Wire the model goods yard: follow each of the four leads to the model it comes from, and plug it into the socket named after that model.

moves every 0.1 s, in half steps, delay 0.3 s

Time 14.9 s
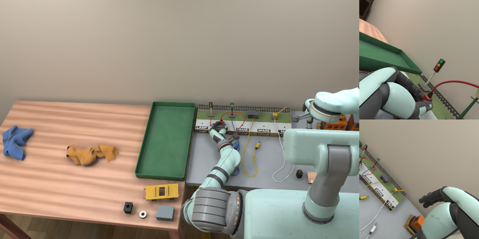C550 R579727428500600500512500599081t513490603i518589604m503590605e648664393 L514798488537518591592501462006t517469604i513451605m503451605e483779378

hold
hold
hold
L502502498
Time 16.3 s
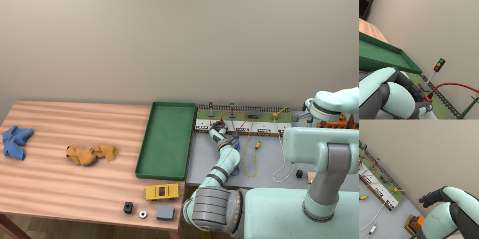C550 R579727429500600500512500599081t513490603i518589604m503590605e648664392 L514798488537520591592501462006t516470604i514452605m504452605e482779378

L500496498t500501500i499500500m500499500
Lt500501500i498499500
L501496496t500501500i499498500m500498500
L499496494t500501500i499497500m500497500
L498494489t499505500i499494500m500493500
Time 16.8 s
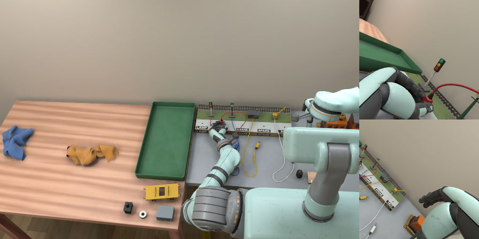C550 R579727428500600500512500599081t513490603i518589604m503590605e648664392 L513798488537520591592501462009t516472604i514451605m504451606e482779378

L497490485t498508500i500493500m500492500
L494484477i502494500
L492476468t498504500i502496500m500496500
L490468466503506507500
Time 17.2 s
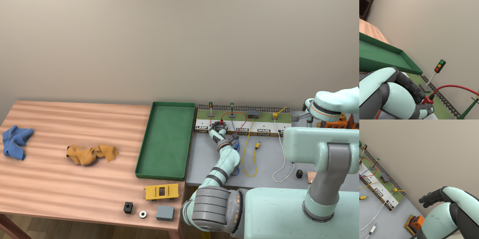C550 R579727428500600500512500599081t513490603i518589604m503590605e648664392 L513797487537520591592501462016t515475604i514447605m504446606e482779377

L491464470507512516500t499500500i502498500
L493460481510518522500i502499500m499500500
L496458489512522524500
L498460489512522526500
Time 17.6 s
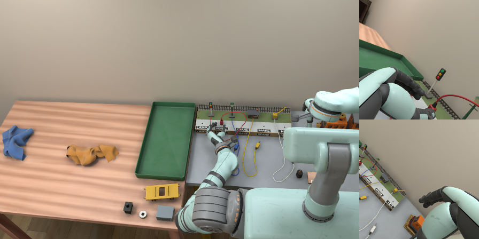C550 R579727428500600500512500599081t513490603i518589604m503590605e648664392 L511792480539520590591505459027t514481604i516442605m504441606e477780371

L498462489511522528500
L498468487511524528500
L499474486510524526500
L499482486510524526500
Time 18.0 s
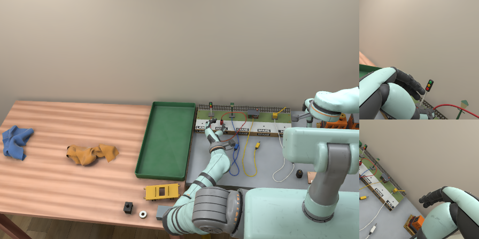C550 R579727429500600500512500599081t513490603i518589604m503590605e648664392 L511784478549522584581525447027t513481604i517441605m503441606e467776369

L497490485509524528500
L499494486507524528500
L501496484508524526500
L501496484508524526500
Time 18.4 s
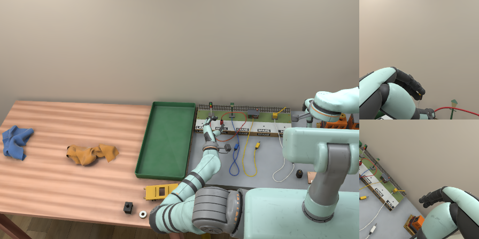C550 R579727428500600500512500599081t513490603i518589604m503590605e648664392 L510779475559527576562545436027t513481604i517441605m503441606e457770368

L501494484507524528500
L503492484507526528500
L505494485508526526500
L505494485506526525500
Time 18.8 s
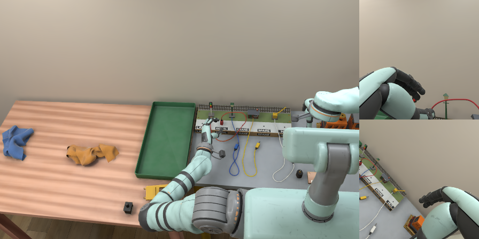C550 R579727428500600500512500599081t513490603i518589604m503590605e648664392 L510780471565536567539560430027t513481604i517441605m503441606e449764368

L505494485506526525500
L507494485506526525500
L508492487506526525500
L510492488506526525500
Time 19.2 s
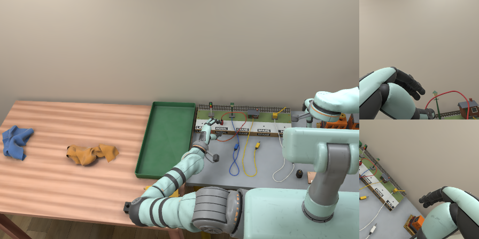C550 R579727428500600500512500599081t513490603i518589604m503590605e648664392 L511779468568547556511569428027t513481604i517441605m503441606e443757370

L510494488506528525500
L510494488506528525500
L512494490506528525500
L514492490506528523500
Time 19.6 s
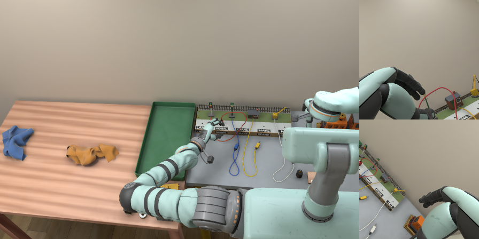C550 R579727428500600500512500599081t513490603i518589604m503590605e648664392 L513779465568558544483571432027t513481604i517441605m503441606e438744376

L514494490506528523500
L514494492504528525500
L516494493504528525500
L515494495506528523500
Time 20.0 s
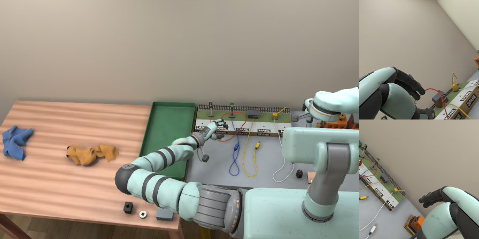C550 R579727429500600500512500599081t513490603i518589604m503590605e648664392 L515779463564569534457569442027t513481604i517441605m503441606e436731385

L515494495506530523500
L517494495506530525500
L519494497506528523500
L519494497506528523500
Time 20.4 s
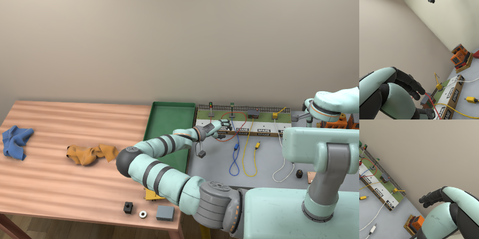C550 R579727428500600500512500599081t513490603i518589604m503590605e648664392 L517779461557579524434561457027t513481604i517441605m503441606e439720394

L517494497506530523500
L517494497506530523500
L518496499506528523500
L516500499506528521500
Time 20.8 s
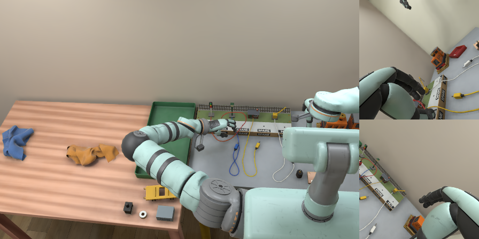C550 R579727429500600500512500599081t513490603i518589604m503590605e648664392 L521779461546587516416549476027t513481604i517441605m503441606e445711402

L516506499506530521500
L516516499508530522500
L514524499508528522500
L513528498508528522500
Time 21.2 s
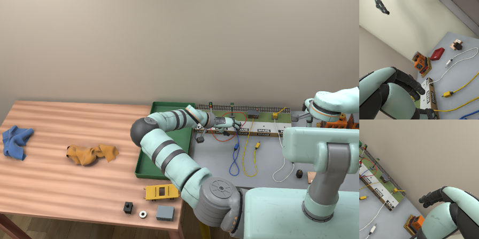C550 R579727428500600500512500599081t513490603i518589604m503590605e648664392 L524780461534593512406534498027t513481604i517441605m503441606e452705409

L511530498508530522500
L509528497508530522500
L509526497508528522500
L506518499507524518500
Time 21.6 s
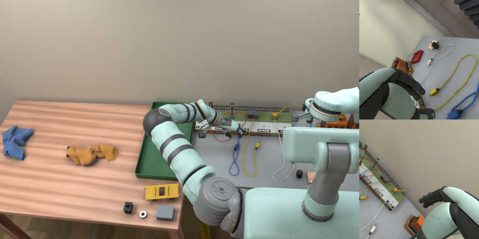C550 R579727429500600500512500599081t513490603i518589604m503590605e648664392 L526786461521597512404518522027t513481604i517441605m503441606e462703415

L505510497506518513500
L503504496505510507500
hold
hold
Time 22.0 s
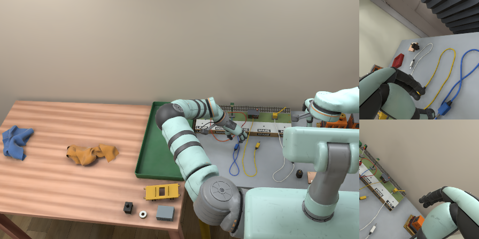C550 R579727429500600500512500599081t513490603i518589604m503590605e648664392 L527792461509599514409503542027t513481604i517441605m503441606e471703420

L500496498
L499500496t499497500i500502500m500503500
L491516484t500496500m500502500
L482532474500498502500t500489498i500506499m500504499
L484538477t500499500i501500500m500501500
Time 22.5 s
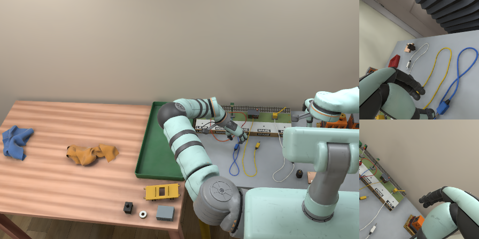C550 R579727428500600500512500599081t513490603i518589604m503590605e648664392 L527793461508599515410500544027t513481604i517441605m503441606e472703421

L489540484i500500501
L496530491i500499501
L498518498
L502512500
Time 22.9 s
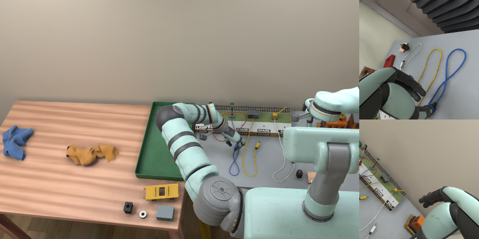C550 R579727428500600500512500599081t513490603i518589604m503590605e648664392 L524799457507599515410500543016t513474604i518445605m503444605e470706420

L508506503
L509500508
L512498510
L516496513
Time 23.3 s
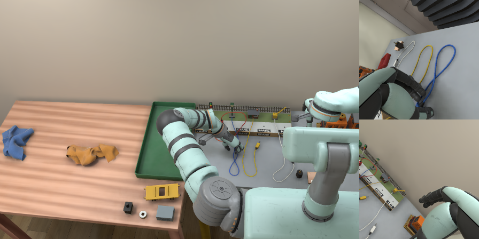C550 R579727429500600500512500599081t513490603i518589604m503590605e648664392 L523805457507599515410500543021t513477604i518444606m503444606e471711420

L516496515
L510498510
hold
L500498498
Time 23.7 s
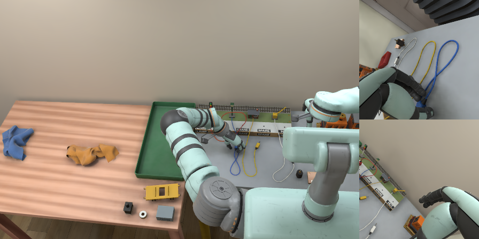C550 R579727428500600500512500599081t513490603i518589604m503590605e648664392 L526806460507599515410500543021t513478604i518444606m503444606e474712421

hold
Li500499500
hold
L500498498500498500500t500499500i500501500m500501500
L500494500500492500500t500495499i500504499m500502499
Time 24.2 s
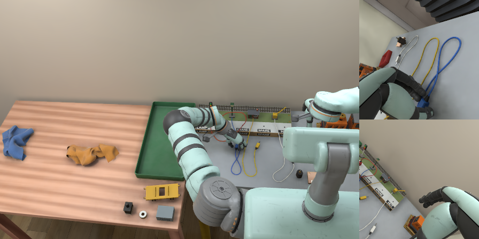C550 R579727428500600500512500599081t513490603i518589604m503590605e648664392 L527806461507599515410500543021t513478604i518444606m503444606e475713422

L502490500500488500500t500498500i500501500m500502500
L504492503500482500500t500496499i500503499m500502499
L506496503500480500500t500501500i500499500m500501500
L504500503502488500500
L502502500t500502501
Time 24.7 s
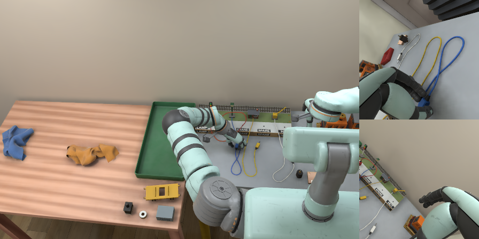C550 R579727429500600500512500599081t513490603i518589604m503590605e648664392 L527805461506599515408500539016t513475604i518446605m503445605e474712422

Lm500499500
hold
hold
Li500499501
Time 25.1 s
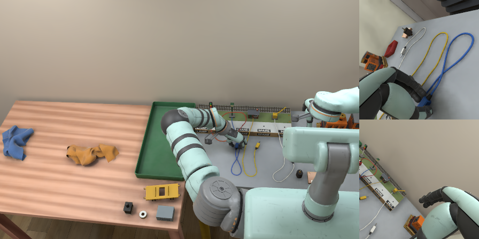C550 R579727428500600500512500599081t513490603i518589604m503590605e648664392 L527806462505599516404500530017t513475604i518446605m503446605e474712421

hold
Lt500494500i500503501m500504501
Li500505500m500504500
Lt500494500i500506500m500505500
L500500498t500497499i500504499m500502499
Lt501490497i500507498m500504499
Lt502483494i499512496m501506498
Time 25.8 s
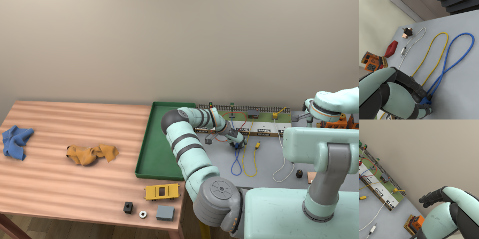C550 R579727428500600500512500599081t513490603i518589604m503590605e648664392 L528805462505599516405500530011t513472605i518449606m503448605e474712421

Lt502483494i499512496
Li499511496
Lt501485495i500510496
Lt501487496i500509497m500504499
Lt501488496i500508497
L500486498t501489497i499507498m500503499
L500468498t501490497e502474502
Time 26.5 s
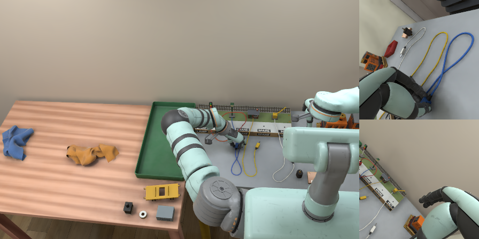C550 R579727428500600500512500599081t513490603i518589604m503590605e648664392 L528806462505599516405500530007t513470605i517451606m504450605e474712421

L500446498499498494500t501491497i499506498
L498426498496494487500t501493498i500505498m500502499
L494420497496492479500t501494498
L490428498493490470500i500504498
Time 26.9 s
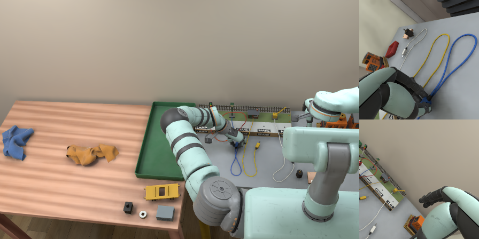C550 R579727429500600500512500599081t513490603i518589604m503590605e648664392 L528803462505599516405500530008t513471605i518450606m504450606e474709422

L488442500490488466500
L486454500490488466500t501491497i499506498
L484468499490488468500t501489496i499507498m500503498
L482480501487486469500t501487496i499509498m500504498
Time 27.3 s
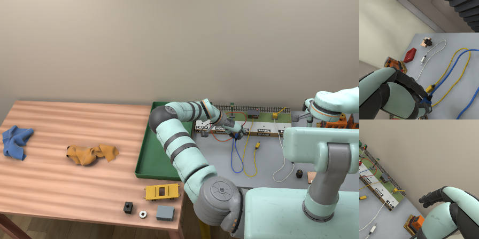C550 R579727428500600500512500599081t513490603i518589604m503590605e648664392 L527787462519597513404516524008t513471605i518451605m504450606e464703417

L478488500485484469500t501487496i500509497
L476494498485484469500t501486495i500510496m500505498
L476498498485484469500t501487495
L476500500485482471500t501488496i499508497m500504498
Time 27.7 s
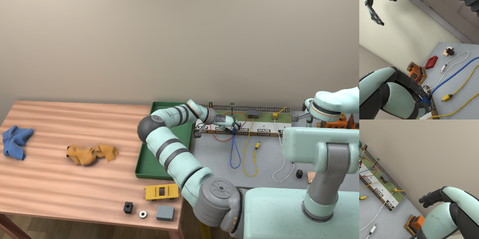C550 R579727429500600500512500599081t513490603i518589604m503590605e648664392 L524780463541591508409540512008t513470604i517450606m504450605e456708412

L473500501485482473500
L473500501484480475500t501487495i499509497
L473500501484478475500t501486495
L473500501484478475500
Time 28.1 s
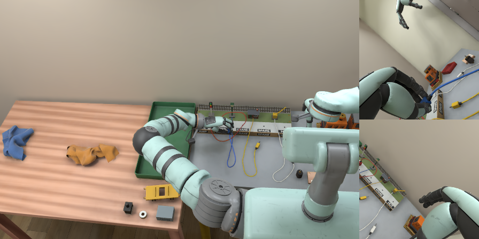C550 R579727428500600500512500599081t513490603i518589604m503590605e648664392 L519779463561579504421561495007t513470604i518451605m504450605e451716408

L473500501484478477500m500505498
L473500501484478477500t502486495i500510496
L473500503484476477500e492516486
L473500503483476479500e492514486
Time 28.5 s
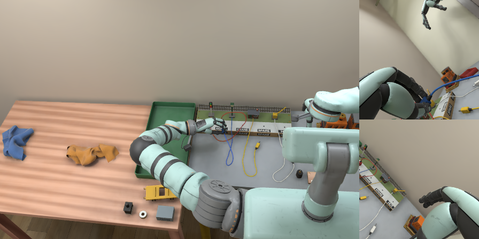C550 R579727428500600500512500599081t513490603i518589604m503590605e648664392 L513779464574567506436573475007t513470604i517450606m504450605e448722404

L475498504483474479500
L477498504485474479500t502485495
L477500506485474479500
L478500508485474481500
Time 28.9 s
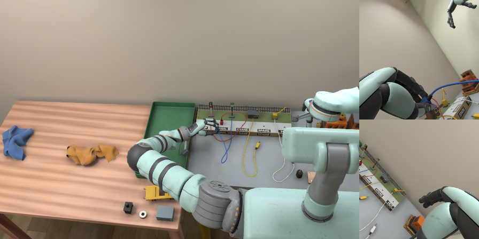C550 R579727429500600500512500599081t513490603i518589604m503590605e648664392 L506779465583554512456578455007t513470604i518451605m503450605e445726400

L480498509485472481500
L480498509487470481500
L482498509487472481500
L484498509487472481500
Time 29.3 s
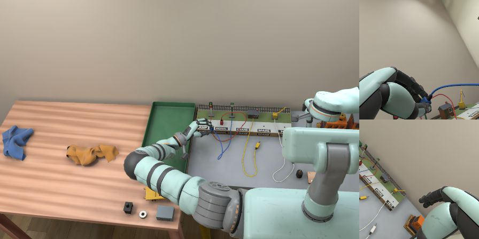C550 R579727428500600500512500599081t513490603i518589604m503590605e648664392 L501779467587543523479576439007t513470604i518451605m503450605e443729395

L486498510487470481500
L490498512489470482500
L492498513489470482500
L492498513489470482500t502486495i499509497e503510496
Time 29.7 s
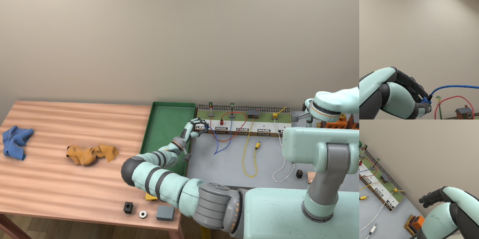C550 R579727428500600500512500599081t513490603i518589604m503590605e648664392 L496779471586533539504570429007t513470604i518451605m503450605e440731391

L494496513489470482500
L495496515489470482500
L495498515491470482500
L498498514491470482500
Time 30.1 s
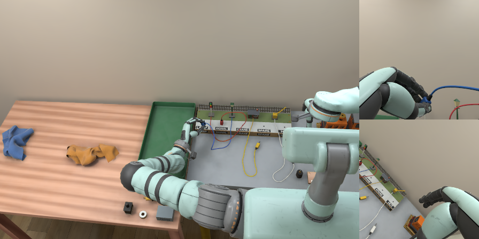C550 R579727428500600500512500599081t513490603i518589604m503590605e648664392 L493780474579526555531561427007t513470604i518451605m503450605e440734389

L500498514491468482500t501487496
L501496514491468482500
L503496515493470482500
L503496515493468482500
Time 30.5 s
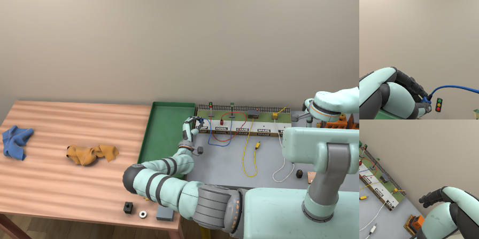C550 R579727428500600500512500599081t513490603i518589604m503590605e648664392 L492780479568520570555549432007t513470604i518451605m503450605e441737388

L504498513493468482500
L504502513493468482500t502488496i499508497m501504499
L504506511493468482500e533526520
L506510511495468483500e537526523
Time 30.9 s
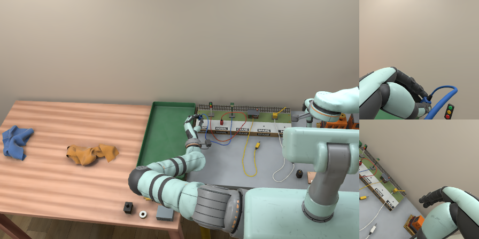C550 R579727428500600500512500599081t513490603i518589604m503590605e648664392 L491779483552517584576536446007t513470605i518451605m503450605e445743390

L508512512495470483500t501489496i499507497
L506516509495468481500i500507498
L505518505495468481500t501490497m500503499
L508520503495468481500t501488496m500503498
